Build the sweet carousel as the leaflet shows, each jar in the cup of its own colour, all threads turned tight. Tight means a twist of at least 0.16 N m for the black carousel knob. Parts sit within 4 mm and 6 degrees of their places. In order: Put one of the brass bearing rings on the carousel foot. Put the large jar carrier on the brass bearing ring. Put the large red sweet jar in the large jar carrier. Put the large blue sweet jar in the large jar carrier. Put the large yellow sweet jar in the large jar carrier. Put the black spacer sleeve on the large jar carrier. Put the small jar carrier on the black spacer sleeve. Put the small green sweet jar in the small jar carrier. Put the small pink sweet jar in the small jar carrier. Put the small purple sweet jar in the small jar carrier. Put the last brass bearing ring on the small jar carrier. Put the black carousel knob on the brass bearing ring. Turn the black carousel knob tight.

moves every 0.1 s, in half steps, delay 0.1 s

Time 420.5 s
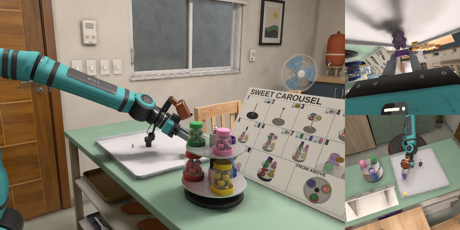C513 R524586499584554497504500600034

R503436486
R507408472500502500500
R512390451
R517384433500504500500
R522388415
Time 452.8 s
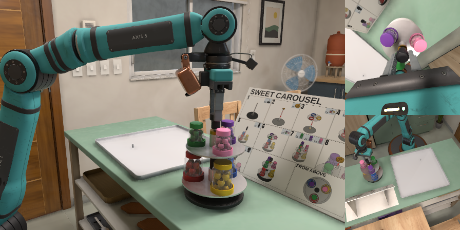C513 R532547428499600500511500401032

hold
hold
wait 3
R496496500500496500500
R496496502500464498500
R496498502500420498500
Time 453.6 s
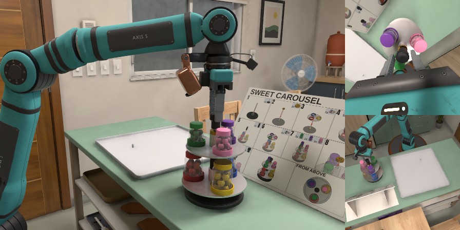C513 R532547428499600500512500401043

R498500502500380498500
R498498501500358500500
R497498501500348500500
R497496500500346500500
R496498501500346500500
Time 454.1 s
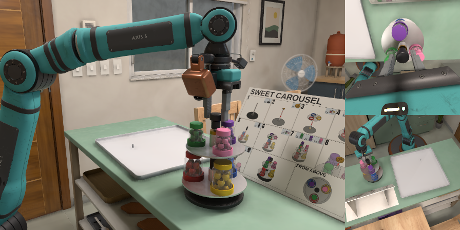C513 R532547428500600500579500439043

R497496502500346500500
R496498501499346498500
R498496502500346498500
R498496500500346498500
R498496501500346500500
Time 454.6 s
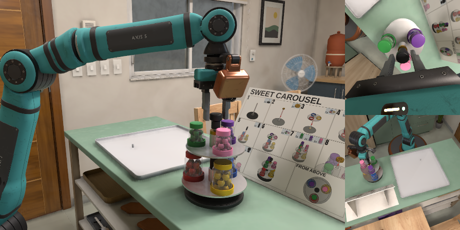C513 R532547428500600500593500537043

R497498501500346500500
R496498502500346500500
R496498501500346500500
R496496502500346500500
R498496501500346500500
